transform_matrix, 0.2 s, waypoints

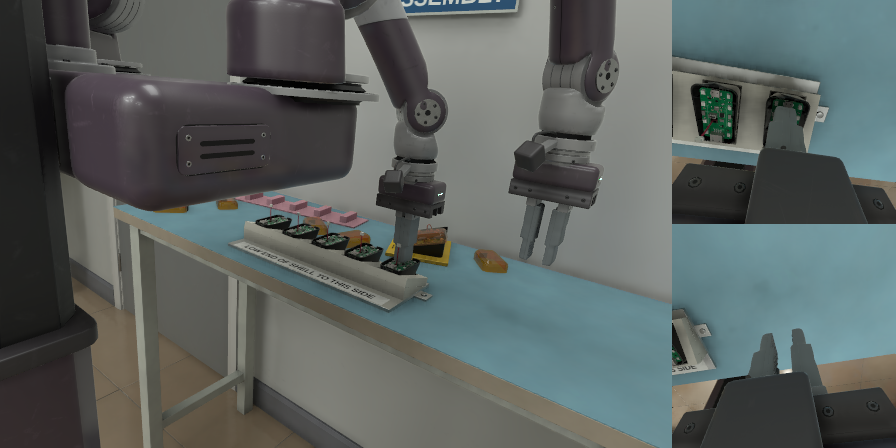R 371 -342 117, 0 0 -100, 1 -100 0, 18. L 366 -146 57, 0 -1 -100, 0 -100 1, 0. Base. Camera -234 -454 302, 76 57 -30, 62 -78 8
right matrix: 1.000 0.006 -0.005 0.371 0.006 -1.000 0.001 -0.342 -0.005 -0.001 -1.000 0.117; gripper: 0.018
left matrix: 1.000 -0.004 0.005 0.366 -0.004 -1.000 -0.007 -0.146 0.005 0.007 -1.000 0.057; gripper: 0.000
base: 0.000 0.000 0.000

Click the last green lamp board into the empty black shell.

right matrix: 1.000 0.006 -0.007 0.372 0.006 -1.000 0.002 -0.342 -0.007 -0.002 -1.000 0.117
left matrix: 1.000 -0.004 0.009 0.366 -0.004 -1.000 -0.008 -0.146 0.009 0.008 -1.000 0.045
